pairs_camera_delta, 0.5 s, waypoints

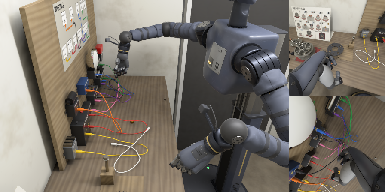R -165 -115 1320, -24 89 -40, 0 41 91, 11, tips 17 29 106, 17 65 108, 7 43 74, -10 40 66, -21 39 60. L 126 219 792, -15 46 87, 84 -40 36, 10, tips 18 -29 107, 17 -65 108, 7 -43 74, -10 -40 66, -21 -39 59. Base. Camera 781, 1 -86 -51

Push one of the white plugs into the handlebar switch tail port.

R: position x=+45 y=+118 z=-141 rotation rx=+25.0 ry=-5.5 rz=-2.0 grip=+1 thumb thumb_x=+0 thumb_y=+0 thumb_z=+0 index index_x=+0 index_y=+0 index_z=+0 middle middle_x=+0 middle_y=+0 middle_z=+0 ring ring_x=+0 ring_y=+0 ring_z=+0 little little_x=+1 little_y=+0 little_z=+0 | L: position x=+0 y=+0 z=+0 rotation rx=+0.1 ry=+0.0 rz=+0.0 grip=-1 thumb thumb_x=+0 thumb_y=+0 thumb_z=+0 index index_x=+0 index_y=+0 index_z=+0 middle middle_x=+0 middle_y=+0 middle_z=+0 ring ring_x=+0 ring_y=+0 ring_z=+0 little little_x=+0 little_y=+0 little_z=+0 | base forward=+0 left=+0 turn_left=+0.0
